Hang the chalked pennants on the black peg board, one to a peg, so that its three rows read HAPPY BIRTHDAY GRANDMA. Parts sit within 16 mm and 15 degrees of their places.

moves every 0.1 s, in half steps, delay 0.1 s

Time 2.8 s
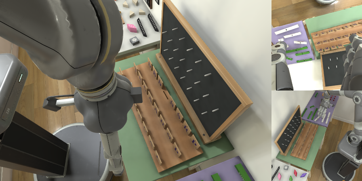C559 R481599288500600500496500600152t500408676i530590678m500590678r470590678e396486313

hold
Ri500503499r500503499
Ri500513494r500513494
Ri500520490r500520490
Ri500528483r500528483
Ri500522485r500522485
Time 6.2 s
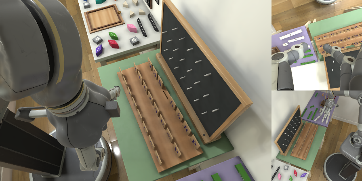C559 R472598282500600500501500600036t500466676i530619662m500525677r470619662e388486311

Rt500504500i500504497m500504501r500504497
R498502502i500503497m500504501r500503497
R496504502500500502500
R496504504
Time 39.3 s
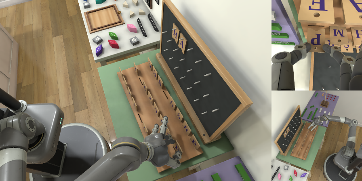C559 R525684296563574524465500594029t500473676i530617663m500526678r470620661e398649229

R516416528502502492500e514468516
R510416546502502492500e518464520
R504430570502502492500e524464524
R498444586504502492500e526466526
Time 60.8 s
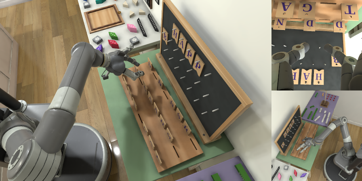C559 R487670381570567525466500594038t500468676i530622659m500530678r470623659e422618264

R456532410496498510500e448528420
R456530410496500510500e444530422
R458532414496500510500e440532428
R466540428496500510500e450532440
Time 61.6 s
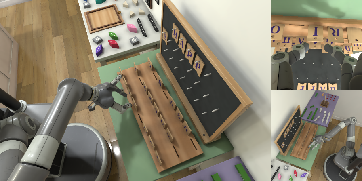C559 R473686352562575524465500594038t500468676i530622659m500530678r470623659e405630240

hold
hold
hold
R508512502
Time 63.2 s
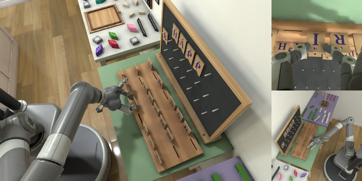C559 R479694355562575523465500594030t500472676i530619662m500526678r470622660e411633243

R498500500r500496503
Rr500497502
R498498498r500499500
R496494498r500499501
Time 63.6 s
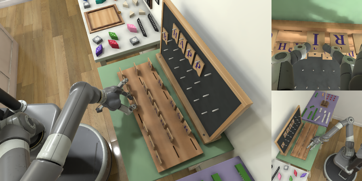C559 R479694354562575523465500594030t500472676i530618663m500525678r470618662e411632243

R494488498
R498476500
R504462502500500498500
R510446504500500496500
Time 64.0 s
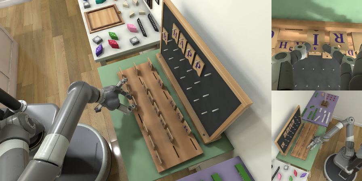C559 R478691354562575523465500594030t500472676i530618663m500525678r470618663e410631243

R514430506502500494500e494484508
R522422518504502492500e504480516
R530424534504502490500e516472530
R538442558502502490500e534466550
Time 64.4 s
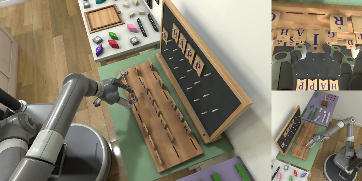C559 R482675357566572524466500594030t500472676i530618663m500525678r470617663e410625247

R544464576502502490500e550468566
R546474584504502490500e554472574
R544476586504502490500e552476574
R544476584504500490500e548482576
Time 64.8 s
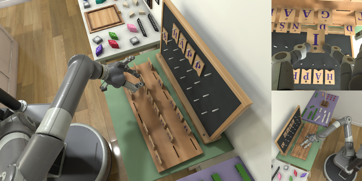C559 R492666374571566524467500594030t500472676i530618663m500525678r470617663e421618263

R546476586504500490500e544486578
R546476584504502490500e540488580
R544476586504502490500e538492580
R544476586504500488500e534496580
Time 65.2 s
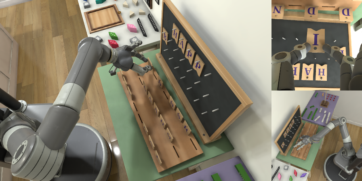C559 R502660393575561525468500595030t500472676i530618663m500525678r470617663e430615281

R546476582504500488500e530500578
R548478568502500492500e526506568
R548482552502500494500
R544488532
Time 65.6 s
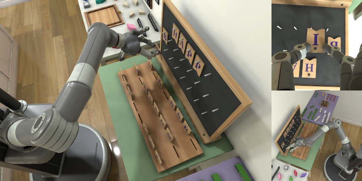C559 R511656408579556525469500595030t500472676i530618663m500525678r470617663e435615294

R534492516
R518498504
R506500498
R500500498
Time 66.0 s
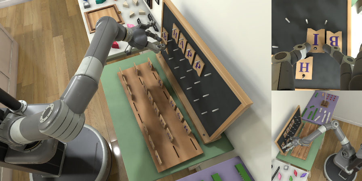C559 R518654413580555526469500595030t500472676i530618663m500525678r470617663e437617300

hold
R502500500
R510500502
R518500504
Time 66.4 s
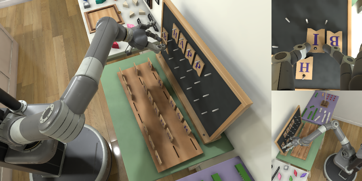C559 R518654413580555526469500595030t500472676i530618663m500525678r470617663e437617300

R518502506
R518500506
R518500508e510512508
R520500506i500504497r500500499
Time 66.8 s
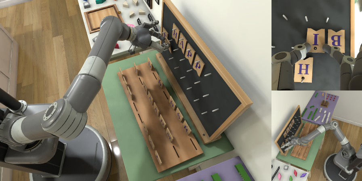C559 R522654414580555526469500595030t500472676i530618663m500525678r470617663e438618302

R514500502t500500499i500505496m500499500r500502498
Rt500498500m500503500r500506495
Rt500496500i500504496m500504500r500508494
Ri500503497m500504500
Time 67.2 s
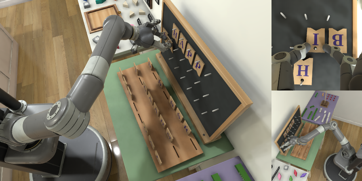C559 R525654415580555526469500595033t500471676i530622660m500527678r470622659e439619303

Ri500503497
Ri500505496
R506500502
R510500504i500503497
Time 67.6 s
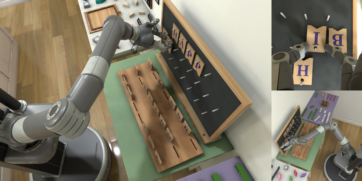C559 R525654415580555526469500595037t500469676i530624658m500529678r470625657e440620303

R508500504
hold
R490500496
R474500488
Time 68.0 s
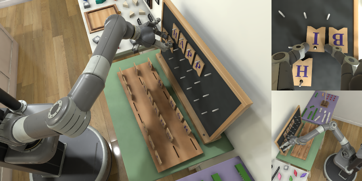C559 R526654416580555526469500595037t500469676i530625657m500529678r470625657e440620304

R456502474e486488464
R450504458500500502500e482488450
R474514432498500506500e482498434
R500522412498498508500e484510422
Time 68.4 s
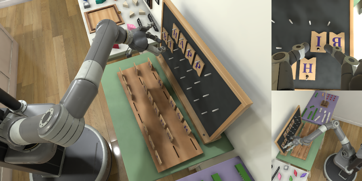C559 R517655406579556526469500595038t500469676i530625657m500529678r470625657e436617293

R516528402498498508500e484520418
R518528400496498508500e480522422
R518528404496500510500e478522426
R518526402498500510500e476522430
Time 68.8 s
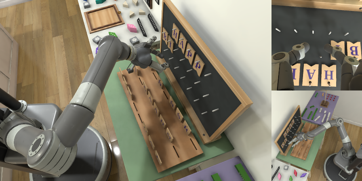C559 R520662384575561526467500595038t500469676i530625657m500529678r470625657e432622275

R518526402498498508500e474524430
R518526402496500508500e472524436
R518526404496500508500e472526442
R518526404498500508500e470526444
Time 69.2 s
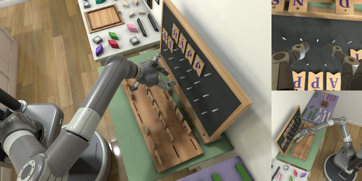C559 R524667366571565525467500594038t500469676i530625657m500529678r470625657e427626264

R518526402498500508500e468524446
R518528402496498508500e470524452
R518528402496498508500e470524456
R518526402498500508500e470524460
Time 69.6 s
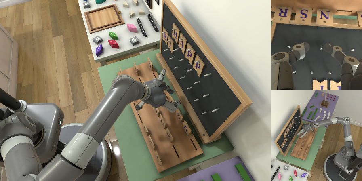C559 R528674341567570525465500594038t500469676i530625657m500529678r470625657e419634249

R518526404498500508500e474524466
R518528406496500508500e476522470
R516536422496500508500e484524476
R514542444
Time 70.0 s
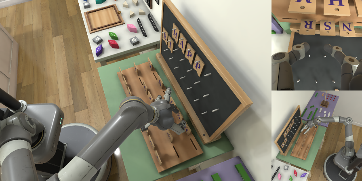C559 R532680321562575523464500593038t500469676i530625657m500529678r470625657e414639242

R512542472
R506534492
R502520502
hold
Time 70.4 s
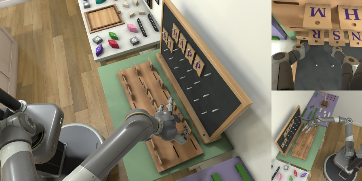C559 R534687318562575523465500594038t500469676i530625657m500529678r470625657e414642241

hold
hold
R506510504
R514522508500500502500
R518528510
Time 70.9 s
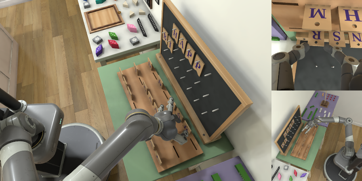C559 R535689318562575523465500594038t500469676i530625657m500529678r470625657e415643242

R518526510t500504500m500497500
R518516506t500505500m500496500e514516506
R516508506m500496500e512512506
Rt500501500i500499501m500498500e508508504
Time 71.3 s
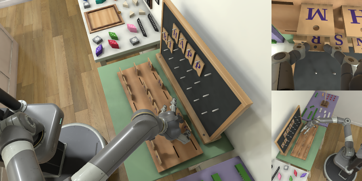C559 R539694320561576523465500594032t500472676i530625657m500527678r470625657e419646244

R502500500t500502500i500496503m500498500r500498502
Rt500501500i500500501m500499500r500499500
Rt500502500i500498502m500498500r500498501
Ri500497502r500498501
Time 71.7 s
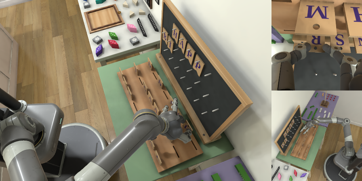C559 R539694320561576523465500594030t500473676i530623658m500526678r470622659e419647244

Ri500495504r500500499
R498500500r500502498
Ri500498502
hold
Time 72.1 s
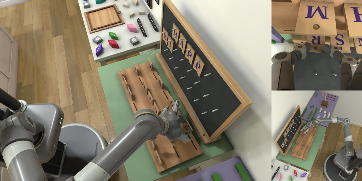C559 R539694320561576523465500594029t500473676i530619662m500526678r470616664e419647244

R498498500
R496492498i500499501
R494486498m500498499
R498474498500500498500
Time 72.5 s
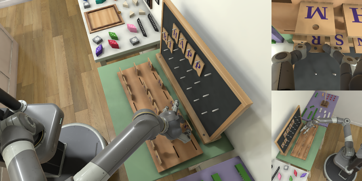C559 R539693320561576523465500594029t500473676i530618663m500526678r470616665e419646243

R502462500
R508444504502500496500
R510428508502500494500e500476510
R506420522502502494500e504472516
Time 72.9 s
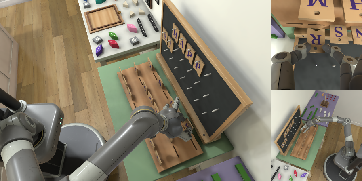C559 R540683320563574524465500594029t500473676i530617663m500526678r470616665e418641245

R498424542504502492500
R486446568504502490500
R472470586502500492500e512474524
R468478596502500492500e516478526
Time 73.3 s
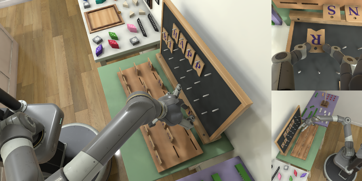C559 R538669332568569524466500594029t500473676i530617663m500526678r470616665e419634249

R468480596502502492500e518478530
R468480594502502492500e518476534
R468480594504500492500e520476538
R468480594504500492500e520474542
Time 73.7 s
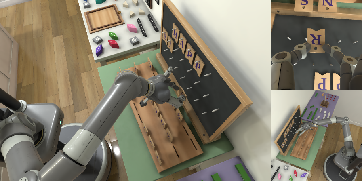C559 R531664353572565525467500594029t500473676i530617663m500526678r470616665e424629257

R466480594502500492500e522474548
R468480596502500492500e522472554
R468480594504500492500e522474558
R468480594504500492500e522474560
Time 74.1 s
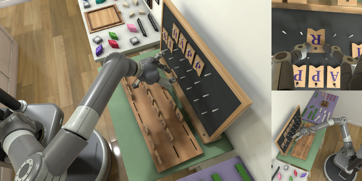C559 R524660374576560526468500595029t500473676i530617663m500526678r470616665e428623269

R470478592502500492500e522476564
R486480582502500494500e522482564
R504482566502500494500e520490558
R518486542e516498540
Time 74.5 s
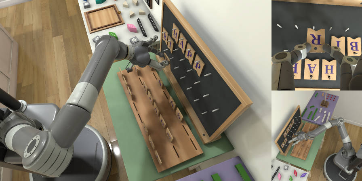C559 R519655393579555526468500595029t500473676i530617663m500526678r470616665e433618283

R524490518e512504524
R518496504e508506510
Re504504502
hold
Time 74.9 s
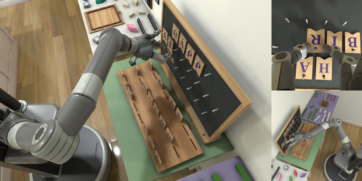C559 R523654397579555527468500595029t500473676i530617663m500526678r470616665e435619286

hold
R510500502500502500500
R518500504
R520500506
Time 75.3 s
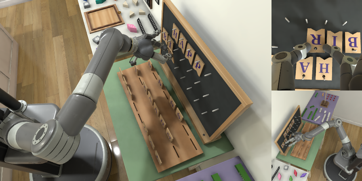C559 R524654397580555526469500595029t500473676i530617663m500526678r470616665e435619287

R520500504
R518500506
R518500508t500501499r500505496
R512500504t500500499i500502499m500499500
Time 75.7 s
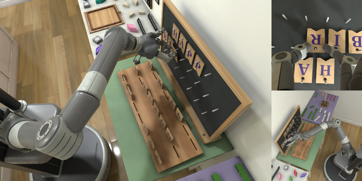C559 R528654399580555526469500595029t500473676i530617663m500526678r470616665e436620289

Rt500497500i500505496m500502500
Rt500495500i500507494m500504500r500505496
Rr500505496
Rr500505496
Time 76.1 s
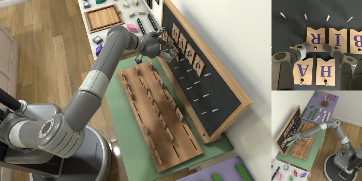C559 R530654399580555526469500595034t500470676i530623659m500528678r470621661e437620290

R502500500r500503497
R506500502
R510500504e508510504
R508498504
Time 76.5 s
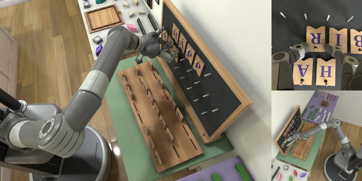C559 R531654399580555526469500595038t500468676i530625657m500530678r470624658e438621291

R504498500
R488500494
R470500490
R446502486500500502500
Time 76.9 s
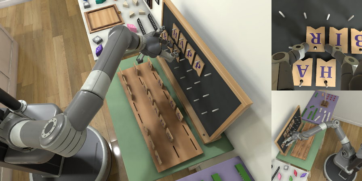C559 R530654399580555526469500595038t500468676i530625657m500530678r470624657e437620289

R428510488500500504500e478484472
R416526502498498508500e484488484
R412542518494498512500e492486502
R410548526494498514500e496486514
